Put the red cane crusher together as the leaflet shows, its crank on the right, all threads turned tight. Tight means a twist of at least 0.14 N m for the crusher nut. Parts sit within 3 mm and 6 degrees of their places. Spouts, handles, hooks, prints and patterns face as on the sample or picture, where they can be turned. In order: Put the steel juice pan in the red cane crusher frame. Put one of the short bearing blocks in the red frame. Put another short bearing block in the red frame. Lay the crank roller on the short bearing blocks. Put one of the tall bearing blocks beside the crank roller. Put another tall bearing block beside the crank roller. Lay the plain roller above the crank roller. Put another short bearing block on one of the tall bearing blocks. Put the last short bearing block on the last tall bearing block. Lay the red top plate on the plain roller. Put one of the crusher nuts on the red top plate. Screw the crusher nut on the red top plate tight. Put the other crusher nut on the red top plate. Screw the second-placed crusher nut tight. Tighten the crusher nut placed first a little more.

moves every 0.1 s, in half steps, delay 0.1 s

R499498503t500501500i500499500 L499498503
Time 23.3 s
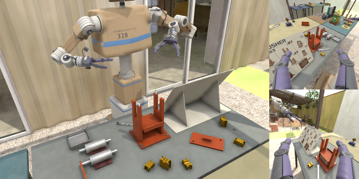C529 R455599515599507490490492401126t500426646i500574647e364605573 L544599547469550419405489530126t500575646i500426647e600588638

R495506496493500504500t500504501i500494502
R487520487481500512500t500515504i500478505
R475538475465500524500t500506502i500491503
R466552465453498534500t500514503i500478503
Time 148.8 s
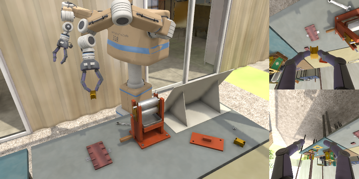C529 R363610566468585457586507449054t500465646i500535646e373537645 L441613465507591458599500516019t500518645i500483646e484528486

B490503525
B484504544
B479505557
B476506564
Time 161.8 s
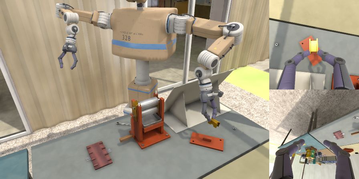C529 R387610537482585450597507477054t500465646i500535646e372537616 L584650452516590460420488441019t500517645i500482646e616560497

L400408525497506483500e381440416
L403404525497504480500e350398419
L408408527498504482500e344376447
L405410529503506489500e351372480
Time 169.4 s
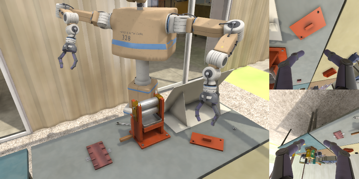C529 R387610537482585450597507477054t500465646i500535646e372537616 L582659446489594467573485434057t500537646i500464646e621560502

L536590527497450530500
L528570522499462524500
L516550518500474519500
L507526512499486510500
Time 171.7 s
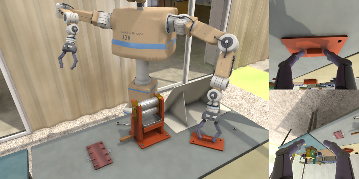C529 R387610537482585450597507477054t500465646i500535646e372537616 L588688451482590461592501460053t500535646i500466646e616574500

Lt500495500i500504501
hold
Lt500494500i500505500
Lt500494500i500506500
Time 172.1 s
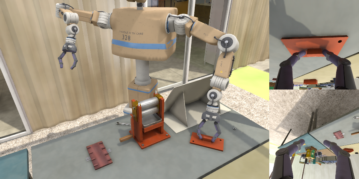C529 R387610537482585450597507477054t500465646i500535646e372537616 L588688451482590461592501460045t500531646i500469647e616574499

Lt500499500i500506500
Li500505500
Lt500492498i500509498
Lt500477493i500527490
Lt500466485i500542478
Lt500464483i500546473
Lt500464483i500547473
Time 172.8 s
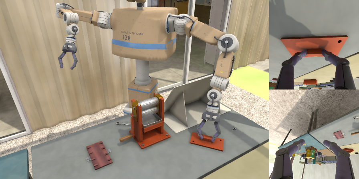C529 R387610537482585450597507477054t500465646i500535646e372537616 L588688450482590461592501460037t500527646i500474646e616574499

Lt500465484
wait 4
L502494503
hold
hold
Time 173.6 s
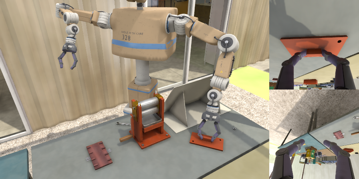C529 R387610537482585450597507477054t500465646i500535646e372537616 L588688451482590461592501460037t500527646i500474646e616574500

L501494502
hold
L501492502
L498484501
L493470500502498499500
L478448495504494502500
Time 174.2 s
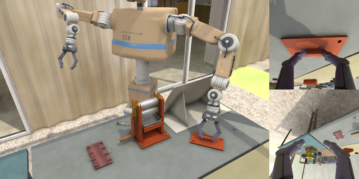C529 R387610537482585450597507477054t500465646i500535646e372537616 L588686450483591462592501461037t500527646i500474646e617573500

L462428493509490506500
L441406489514484510500
L427398485519480512500
L416396479520478513500
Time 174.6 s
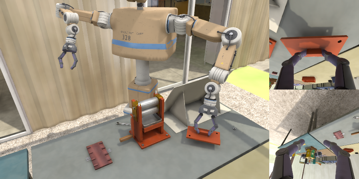C529 R387610537482585450597507477054t500465646i500535646e372537616 L578670448481593469595510471037t500527646i500474646e619566500

L417400481520476513500
L417394484518476514500
L419390487514476515500
L421386490510474515500
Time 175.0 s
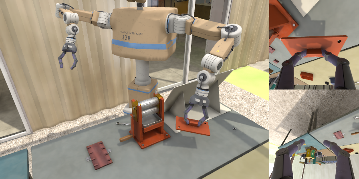C529 R387610537482585450597507477054t500465646i500535646e372537616 L561651444477594477597521489037t500527646i500474646e614561495

L424386496507474515500
L422392504505474511500
L418396511503472508500
L410410526498472501500e438460461
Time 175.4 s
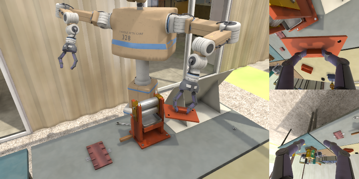C529 R387610537482585450597507477054t500465646i500535646e372537616 L545630444474593475595529509037t500527646i500474646e608555490

L404420539496472493500e412446454
L401440553495470484500e372428450
L397454562492468476500e325410458
L400470567492468468500e290404481
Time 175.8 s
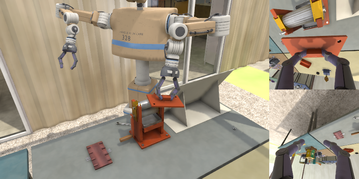C529 R387610537482585450597507477054t500465646i500535646e372537616 L526619453489594467594520528037t500527646i500474646e583541481

L413484564491470463500e275420513
L433494551490474469500e310446536
L453496539491482478500e363472541
L479494523495492489500e429490526
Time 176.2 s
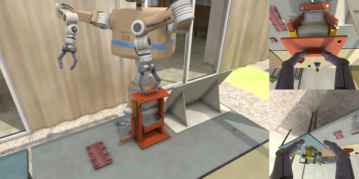C529 R386611537482585450597507477054t500465646i500535646e372537616 L511618464517591461590502544037t500527646i500474646e545529486

Le475498509
hold
hold
hold
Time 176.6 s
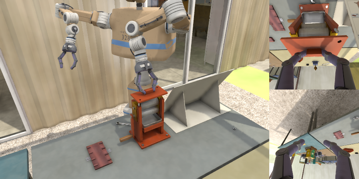C529 R387610537482585450597507477054t500465646i500535646e372537616 L511618464519590461589501545037t500527646i500474646e543529487

hold
L499494510e496494505
L497496514499500503500e489492509
L496500517e485494510
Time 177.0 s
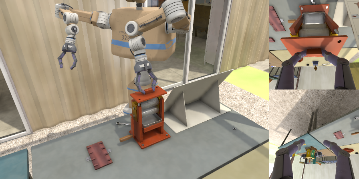C529 R386610537482585450597507477054t500465646i500535646e372538616 L510618466518590461589501545037t500527646i500474646e542528488

L498504515e486494508
L499506510e488496507
L500506504e490496506
L502504503e492496505
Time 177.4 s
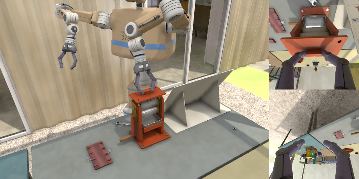C529 R386610537482585450597507477054t500465646i500535646e372538616 L509620467518590461589502545037t500527646i500474646e540527489

L504504502e492496505
L504502502e495498503
L502500503e496502500
Le497502499
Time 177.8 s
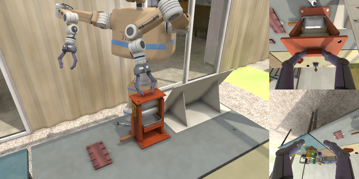C529 R386610537482585450597507477054t500465646i500535646e372537616 L509622467518590461589502545037t500527646i500474646e539527490

hold
hold
L503496501
L503502501498500501500
L504506502
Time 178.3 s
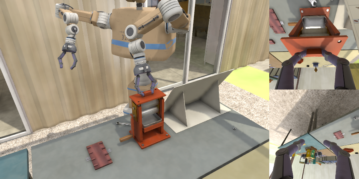C529 R386610537482585450597507477054t500465646i500535646e372537616 L509623467518590461589502545037t500527646i500474646e538528490

L504508502
L504506502499502503500t500466485i500548472
L504504502
hold
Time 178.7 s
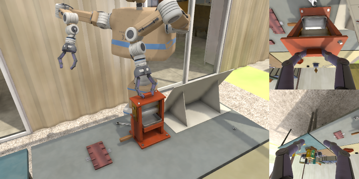C529 R386610537482585450597507477054t500465646i500535646e372537616 L509626467517590461590503544037t500527646i500474646e539529489

hold
hold
hold
L504494502
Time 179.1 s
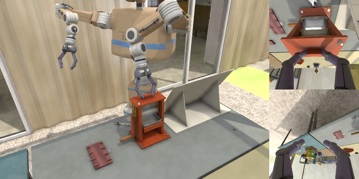C529 R386610537482585450597507477054t500465646i500535646e372537616 L509626467517590461590503544037t500527646i500474646e538529489

L506496501
hold
hold
hold
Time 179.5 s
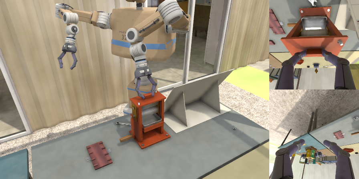C529 R386610537482585450597507477054t500465646i500535646e372537616 L510626467517590461590503544037t500527646i500474646e539530488

L504498502t500482495i500527490
Lt500499500i500501500
Lt500502500i500498500
Lt500504500i500497500
Lt500506500i500495500
Lt500506500i500495500
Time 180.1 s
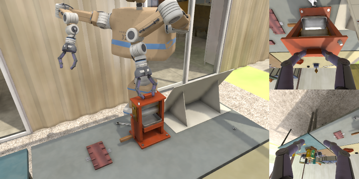C529 R386610537482585450597507477054t500465646i500535646e372537616 L510626467516590460590503544044t500531646i500470647e539530488

L503498501t500503500i500497500
hold
L504488502t500499500
L504468502
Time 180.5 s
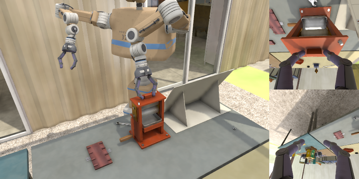C529 R386610537482585450597507477054t500465646i500535646e372537616 L510626467516590460590503544052t500535646i500467647e539529488

L504454502e505464516
L503450501e503454524
L503460501e499464522
hold
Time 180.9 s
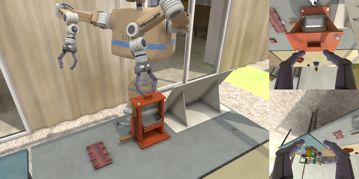C529 R386610537482585450597507477054t500465646i500535646e372537616 L509618467516590460590503544051t500534646i500467647e540521492

hold
hold
hold
hold
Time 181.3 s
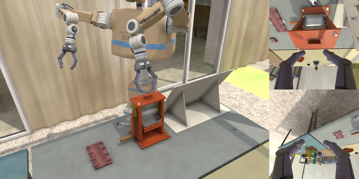C529 R386610537482585450597507477054t500465646i500535646e372537616 L510616467516590460590503544051t500534646i500467647e540521493

Lt500506502i500494501
L504496502t500519504i500481503
Lt500531502i500468501
Lt500533497i500467498
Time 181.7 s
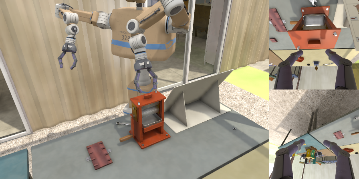C529 R386610537482585450597507477054t500465646i500535646e372537616 L510616467516590460590503544088t500553650i500448650e541520493

Lt500521497
Lt500510497
Li500496499
hold
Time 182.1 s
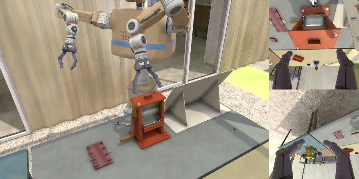C529 R386610537482585450597507477054t500465646i500535646e372537616 L510616467516590460590503544126t500574646i500427647e541520493

L506498501t500495500i500506500
L518502498502502503500t500487500i500512500
L533504493506504506500t500487500i500511500
L555506487509506511500t500490500i500510500
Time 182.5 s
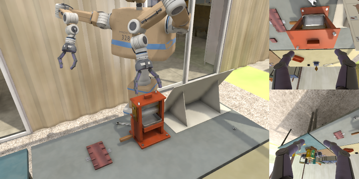C529 R386610537482585450597507477054t500465646i500535646e372537616 L512617467514591462590504543109t500563646i500437647e545520491

L572506483511510514500t500494500i500511500
L584508483513512518500t500495500i500511500e642522470
L585510485513512518500t500495500i500510500e648538480
L585514485513512518500t500494500i500511498e648554492
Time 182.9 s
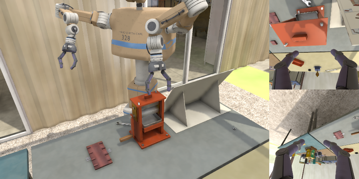C529 R387610537482585450597507477054t500465646i500535646e372537616 L528619463501595470593511536089t500555646i500449647e573524485

L583518486513512513500t500493500i500511494e635560505
L581526490513512509500t500492500i500512489e616566512
L579532491512512504500t500492498i500512486
L577538494513510501500t500492494i500511489
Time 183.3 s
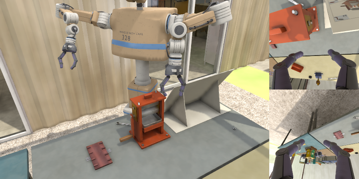C529 R387610537482585450597507477054t500465646i500535646e372538616 L544625460491597479594515529063t500546646i500466636e598537488

L572540498512510500500t500492491i500510494
L572544498511512498500t500490489i500509499e544546517
L569542497510512496500t500489490i500505500e536542515
L570544499511510498500t500492493i500505500e528536515
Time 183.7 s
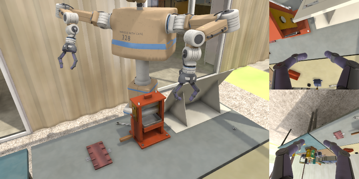C529 R387610537482585450597507477054t500465646i500535646e372538616 L559634459491599488597512523039t500532634i500477631e609546492

L571544500511510498500t500494497i500504500e527532516
L570544503511510498500t500495499e527530516
L570544506511510498500t500495500
L568542507511512498500t500493500
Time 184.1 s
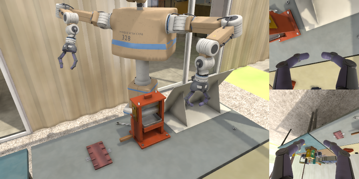C529 R387610537482585450597507477054t500465646i500535646e372537616 L573644460491600498598509517028t500525630i500480631e615552496

L568544507511512498500t500495499i500504498
Re501498497 L567544510512510500500t500497500i500500499e506524506
L567544510510510501500t500499499i500504498e507530503
L570546510509510499500t500499500i500498501
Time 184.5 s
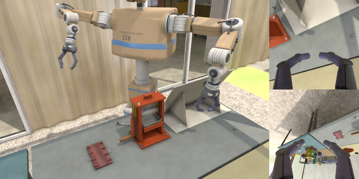C529 R387610537482585450597507477054t500465646i500535646e372537616 L588654461491599507599508509022t500520630i500482630e617557498

L569544509509512499500t500500501
L567544510511512498500t500500501
L567544510509510499500
L567542512507510500500
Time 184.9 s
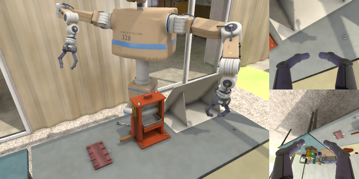C529 R387610537482585450597507477054t500465646i500535646e372537616 L602664463492599515600508502023t500520631i500481631e615561496

L569540516502510499500
L568538521496510498500e511526517
L570536525491510496500
L572534528485510495500
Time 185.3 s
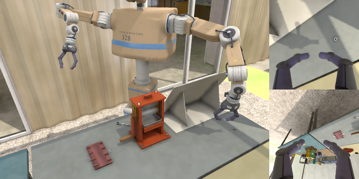C529 R387610537482585450597507477054t500465646i500535646e372537616 L617673467494599515600507495023t500520631i500480631e616566498

L569532528482510494500
L565528528484510493500
L562526527485508495500
L550522523488506496500
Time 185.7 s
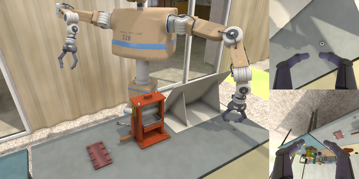C529 R387610537482585450597507477054t500465646i500535646e372537616 L631680471498600504599502487023t500520631i500480631e623567505

L533514515491506496500
L517506508
hold
hold
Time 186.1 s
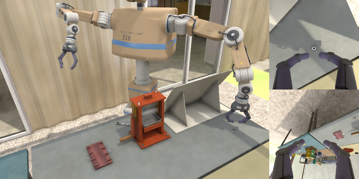C529 R387610537482585450597507477054t500465646i500535646e372537616 L636682473500600500599500484023t500520631i500480631e624568506

hold
hold
hold
L495496503
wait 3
